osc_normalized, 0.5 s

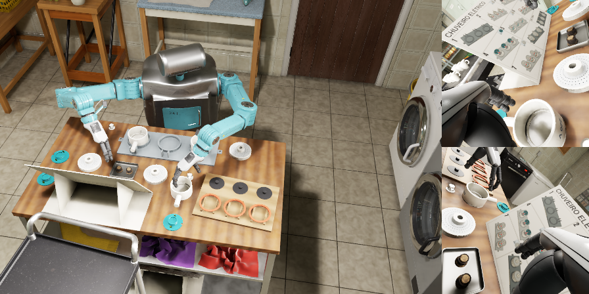R 560 -333 152, 1 0 -100, 90 44 1, 96, tips 15 -11 124, 22 104 125, 4 105 125. L 690 6 94, 0 0 -100, -50 87 0, 96, tips 16 12 123, 21 -106 124, 4 -106 125. Base. Camera 1805 5 1418, -69 9 -72, 10 99 2

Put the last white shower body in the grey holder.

[0.000, 0.000, 0.000, 0.000, 0.000, 0.000, -1.00, 0.000, 0.000, 0.000, 0.000, 0.000, 0.000, 0.000, 0.000, 0.000, 0.024, -0.134, -0.096, 0.004, 0.006, -0.049, -1.00, 0.000, 0.000, 0.000, 0.000, 0.000, 0.000, 0.000, 0.000, 0.000, 0.000, 0.000, 0.000]
